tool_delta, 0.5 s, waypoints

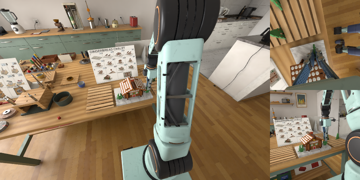R 106 498 514, 0 100 0, 28 0 -96, 7. Base. Camera 1387, 0 72 70, 100 0 0

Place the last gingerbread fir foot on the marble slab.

R497501503501499501493
